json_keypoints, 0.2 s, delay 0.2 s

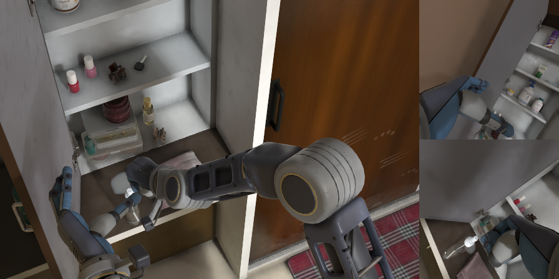R 750 162 170, 21 12 -97, 85 47 24, 0, tips 17 37 67, 15 41 105, 5 36 63, -8 34 55. L 511 232 583, 84 -52 -13, -54 -83 -14, 81, tips 13 10 103, 18 -89 104, 3 -89 105, -11 -90 102. Camera -8 227 1404, 55 -16 -82, -27 -96 1
{"right": {"points": [725.0, 147.8, 286.6, 741.7, 157.4, 167.8, 758.8, 166.7, 172.6], "thumb": [17.5, 36.8, 67.4], "index": [14.6, 40.6, 104.6], "middle": [4.8, 36.4, 62.6], "ring": [-8.4, 33.6, 55.5]}, "left": {"points": [409.6, 294.7, 598.9, 483.6, 190.1, 576.3, 537.7, 273.7, 590.1], "thumb": [12.6, 10.3, 103.3], "index": [17.8, -89.0, 104.3], "middle": [3.4, -89.5, 105.3], "ring": [-10.6, -90.1, 102.1]}}

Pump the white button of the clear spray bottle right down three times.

{"right": {"points": [741.3, 156.3, 271.0, 758.1, 165.8, 152.1, 775.1, 175.1, 157.0], "thumb": [17.8, 36.9, 67.6], "index": [13.9, 41.2, 104.8], "middle": [4.8, 36.4, 62.4], "ring": [-8.4, 33.6, 55.3]}, "left": {"points": [409.6, 294.7, 598.8, 483.6, 190.1, 576.3, 537.8, 273.7, 590.2]}}
